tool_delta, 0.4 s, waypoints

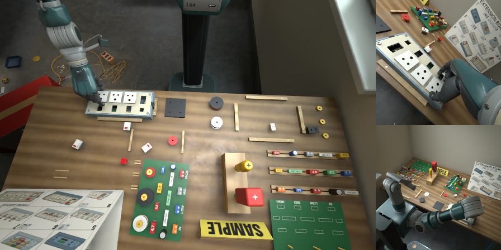R -335 603 328, 0 100 0, 19 0 -98, 35, tips 15 12 124, 15 81 125, 7 44 74, -10 40 66, -21 39 60. Base. Camera 667, 0 95 33, 100 -1 0

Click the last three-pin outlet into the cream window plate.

R494492505500500526501t500500500i500500500m500500499r500500500l500500500 B500500500
